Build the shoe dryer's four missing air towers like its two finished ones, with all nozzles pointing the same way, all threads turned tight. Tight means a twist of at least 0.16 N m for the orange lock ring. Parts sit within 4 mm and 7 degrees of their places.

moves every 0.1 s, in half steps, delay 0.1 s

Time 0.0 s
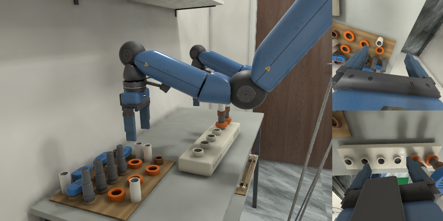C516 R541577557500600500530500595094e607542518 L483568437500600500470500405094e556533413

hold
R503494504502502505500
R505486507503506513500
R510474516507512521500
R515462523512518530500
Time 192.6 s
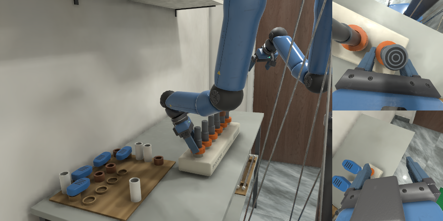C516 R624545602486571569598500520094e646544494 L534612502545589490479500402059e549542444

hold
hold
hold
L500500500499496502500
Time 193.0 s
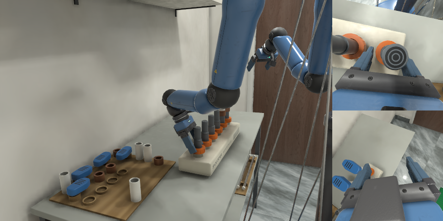C516 R624545602486571569598500520094e646544494 L533612502541589480456501410070e548541447

L500500500499460502500
L501500498500414500500
L500500496500390500500
L500500496500384500500
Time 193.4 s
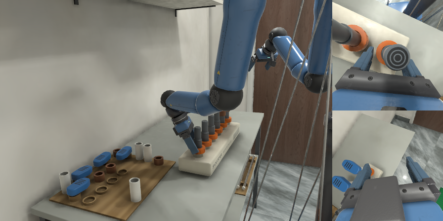C516 R624545602486571569598500520094e646544494 L533612503544589489477500403070e550543441

L502500496500384500500
L504500497500384500500
L503500499500390500500
L503500499500398500500
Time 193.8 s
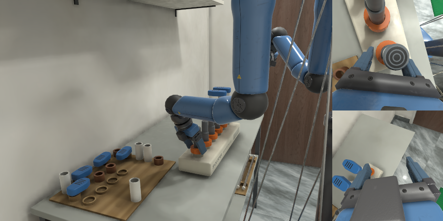C516 R624544602486571569598500520094e646544494 L533612502536589527560500420070e563544423

L501500498500408500500
L500500500500420500500
L502500501500428500500
L503500499502436501484
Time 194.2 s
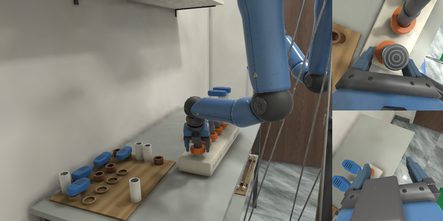C516 R625545602486571569598500520094e646544494 L534612502505589545599500489070e570541408

L500500500503460499500
hold
L500500500
hold
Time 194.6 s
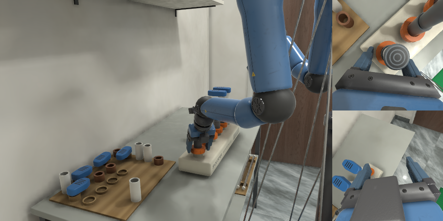C516 R624545602486571569598500520094e646544494 L534612502491589545598499520070e569540404

hold
L500500500500504500500
L498500499497528501500
L498500499497556501500
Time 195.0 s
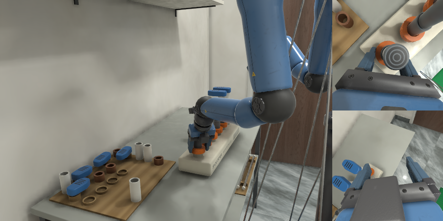C516 R624545602486571569598500520094e646544494 L534612502492589545598499518059e569540404

L498500499500568500500
L498500499500576500500
L497500501500586500500
L497500501502596501500
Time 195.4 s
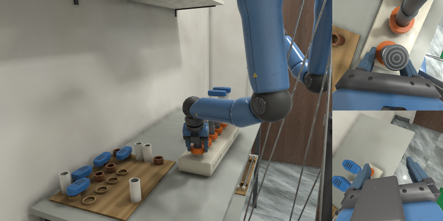C516 R624545602486571569598500520094e646544494 L534612502514589543595499470059e570542412

L497502501502606501500
L497502501500614500500
L499502502502616501500
L499500502502616501500
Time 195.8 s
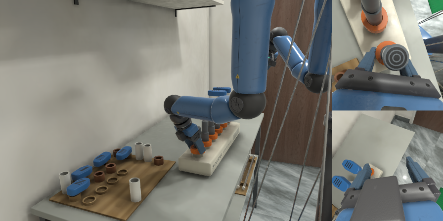C516 R624544602486571569598500520094e646544494 L534612502541589520545499411059e558544429

L499500502502616501500
L499500502502602501511
L499500502502558501500
L499500502502518501500
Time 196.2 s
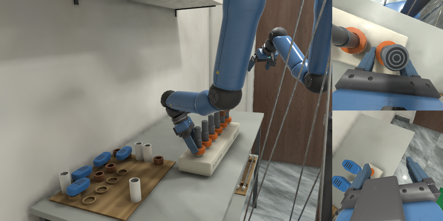C516 R624545602486571569598500520094e646544494 L534612502543589483464500407059e548542445

hold
hold
hold
hold
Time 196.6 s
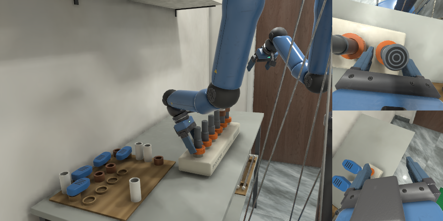C516 R624544602486571569598500520094e646544494 L533612503541589480456500410070e548541447

L501500498500450500500
L499500497500402500500
L500500496500386500500
L500498496500384500500
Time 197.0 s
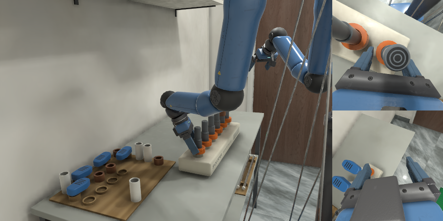C516 R624545603486571569598500520094e646544494 L533612503545589496492500400070e551543440

L502500496500384500500
L504500497500384500500
L503500499500392500500
L503500499500400500500
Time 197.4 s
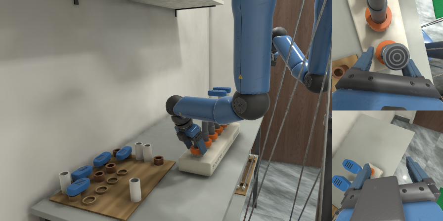C516 R624544602486571569598500520094e646544494 L533612502535589529564500423070e564544422

L502500501500410500500
L502500501500422500500
L500500500500430500500
L501500498503440499484
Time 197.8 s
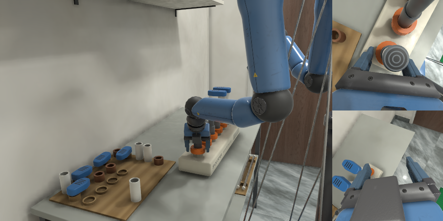C516 R625545602486571569598500520094e646544494 L534612502504589545600500491070e570541408

L501500498503466499500
hold
L501500503500498500500
L499500502
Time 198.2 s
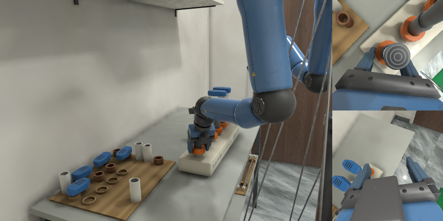C516 R624545602486571569598500520094e646544494 L534612501492589545598499519058e569540404

hold
L499500502500510500500
L497500501499534502500
L497500501499558502500
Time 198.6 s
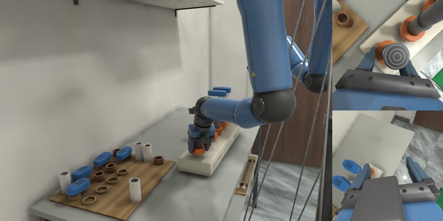C516 R624544602486571569598500520094e646544494 L534612501493589545599499517058e569540404

L497500501500568500500
L497500501500578500500
L497500501500590500500
L498502504500600500500
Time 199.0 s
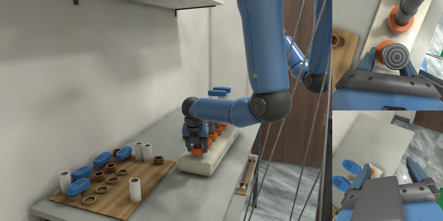C516 R624545602486571569598500520094e646544494 L534612502515589543594499467058e570542413

L498502504500608500500
L498502504502614501500
L498502504502616501500
L501502503502616501500
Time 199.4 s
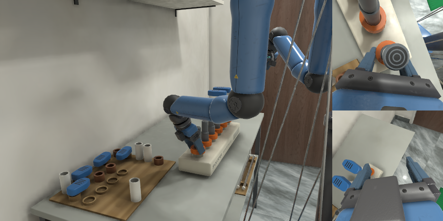C516 R624544602486571569598500520094e646544494 L533612502542589519542500409058e558544430

L501502503502616501500
L501500503500596500512
L499500502501548498500
L500500500
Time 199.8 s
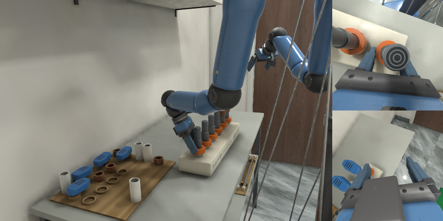C516 R624545602486571569598500520094e646544494 L533612502543589485468499405058e548542446

L501500498502502501500
L501500498502478501500
L501500498500432500500
L502500496500396500500
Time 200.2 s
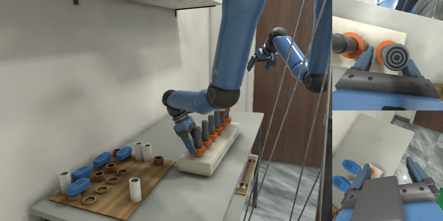C516 R624545602486571569598500520094e646544494 L533612503542589483462500407070e548542445

L500500496500384500500
L502500496500384500500
L502500496500384500500
L503500499500388500500
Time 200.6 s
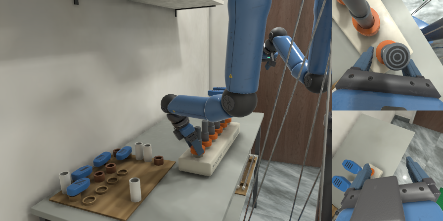C516 R624545602486571569598500520094e646544494 L533612502541589520543500410070e558544429

L502498501500394500500
L503500499500402500500
L503500499500416500500
L500500500500426500500
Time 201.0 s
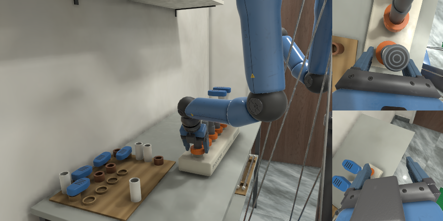C516 R625545602486571569598500520094e646544494 L534612502514589543595500469070e570542412

L500500500501430498484
L500500500503450499500
L500498500502478501500
L500498500500494500500
